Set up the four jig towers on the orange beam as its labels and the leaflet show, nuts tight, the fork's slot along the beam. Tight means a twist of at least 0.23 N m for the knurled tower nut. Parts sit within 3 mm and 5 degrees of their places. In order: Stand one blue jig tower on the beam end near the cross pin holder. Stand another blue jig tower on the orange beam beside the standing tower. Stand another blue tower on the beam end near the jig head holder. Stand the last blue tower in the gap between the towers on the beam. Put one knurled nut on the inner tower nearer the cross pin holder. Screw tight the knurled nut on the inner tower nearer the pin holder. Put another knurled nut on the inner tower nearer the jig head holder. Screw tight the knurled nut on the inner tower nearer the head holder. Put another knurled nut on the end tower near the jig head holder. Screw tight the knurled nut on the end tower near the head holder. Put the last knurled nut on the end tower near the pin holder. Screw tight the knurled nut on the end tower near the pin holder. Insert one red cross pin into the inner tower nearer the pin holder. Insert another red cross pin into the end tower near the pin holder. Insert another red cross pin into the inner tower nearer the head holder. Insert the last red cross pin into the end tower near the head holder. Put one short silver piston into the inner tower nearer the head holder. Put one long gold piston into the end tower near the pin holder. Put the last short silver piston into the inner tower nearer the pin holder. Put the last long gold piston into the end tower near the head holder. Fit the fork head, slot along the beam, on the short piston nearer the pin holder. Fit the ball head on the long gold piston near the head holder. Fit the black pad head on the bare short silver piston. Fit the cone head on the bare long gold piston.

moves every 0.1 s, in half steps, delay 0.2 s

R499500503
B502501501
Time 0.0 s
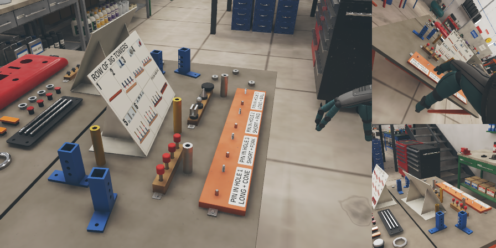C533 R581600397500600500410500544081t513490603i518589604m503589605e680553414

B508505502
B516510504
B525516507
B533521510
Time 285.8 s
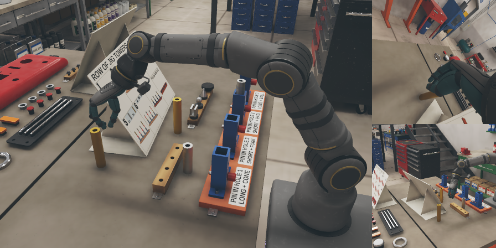C533 R448611422499600500401499484006t513530604i518549605m503549605e543563394

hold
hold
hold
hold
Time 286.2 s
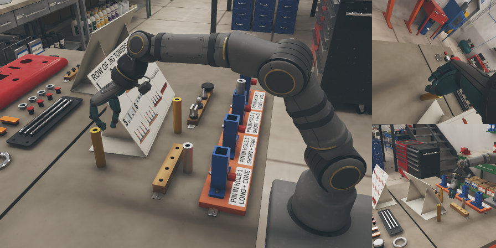C533 R448612422500600500401500483010t512528605i518550605m503550605e543563395

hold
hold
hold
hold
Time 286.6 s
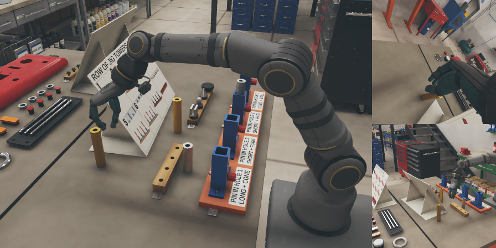C533 R448612422500600500401500483010t512528605i518550605m503551605e543563395

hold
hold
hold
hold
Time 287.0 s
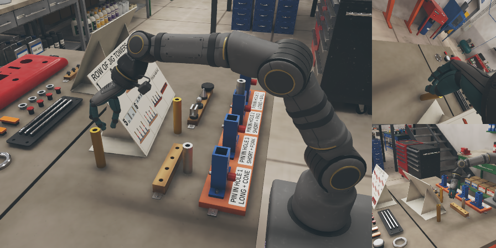C533 R448612422500600500401500483010t512528605i518550605m503551605e543563395

hold
R484508521500506500500t500497500i500504500m500503500
R465518544500512500500t500492500i500509500m500509500
R445532568500518500500t500486500i500514500m500514500
R434540581500522500500t500483500i500517500m500515500
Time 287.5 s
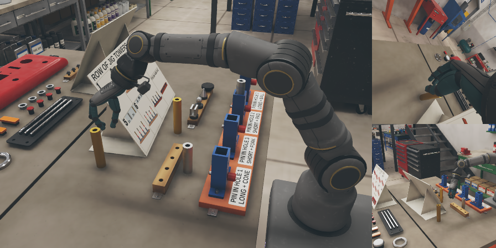C533 R446612424500600500401500486016t512525605i518553605m503554605e541564395

R435542583500522500500t500485500i500515500m500514500
R444540575501520502500
R458538555501514502500m500505500
R474534534499510503500
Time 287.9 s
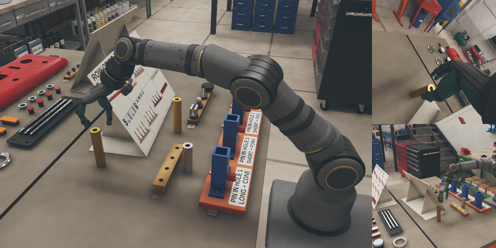C533 R436619437501600500400501497051t512508605i518571605m503571605e529576402

R487524517
hold
hold
hold
